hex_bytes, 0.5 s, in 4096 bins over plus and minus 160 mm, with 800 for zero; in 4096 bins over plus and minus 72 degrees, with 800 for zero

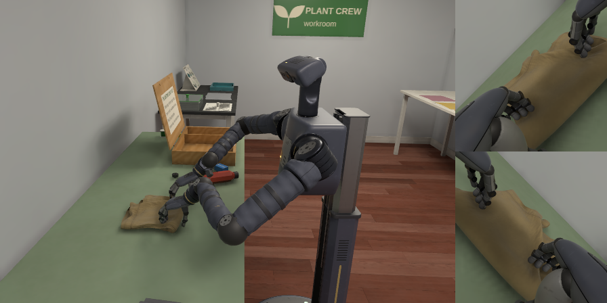R -192 756 1476, -13 99 -3, -96 -14 -23, 61, tips 15 9 124, 21 85 125, 4 85 126, -12 86 122, -27 88 109. L -202 757 1294, -13 99 4, 95 14 -29, 62, tips 15 -9 125, 21 -85 126, 4 -85 125, -12 -86 121, -27 -86 110. Base. Camera 1588, 1 33 94, 100 -2 0

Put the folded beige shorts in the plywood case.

8047E58988008008005A680080080080080080080080080080080080080080080080081489D800800800587800800800800800800800800800800800800800800800800800800
